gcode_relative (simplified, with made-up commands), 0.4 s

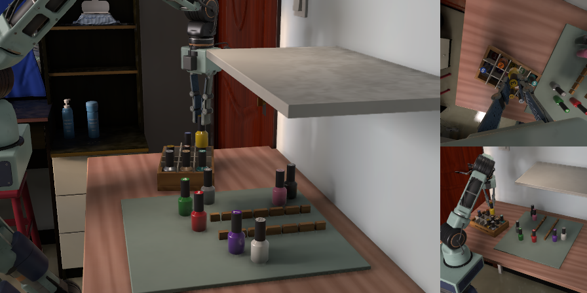R 543 131 174, -1 0 -100, 56 -83 -1, 20. Base. Camera 290 -1277 536, 20 93 -30, 98 -21 0

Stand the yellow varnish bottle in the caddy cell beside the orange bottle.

G91 G1 X3.2 Y4.5 Z-11.4 A-0.3 B0.3 C0.3 S11.5
